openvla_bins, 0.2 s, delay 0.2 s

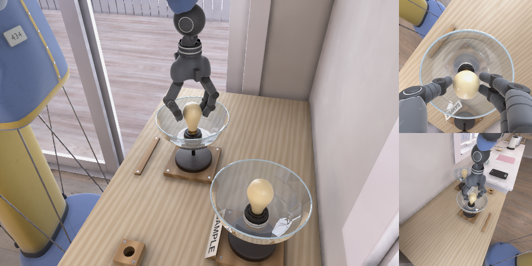R -23 -64 876, 0 78 62, 90 -27 33, 56, tips 0 -40 177, 15 39 178, -15 39 178. Base. Camera 713, -1 -78 -63

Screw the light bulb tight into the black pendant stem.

129 128 127 127 70 81 100 128 128 128 128 128 128 128 128 128 128 128 128
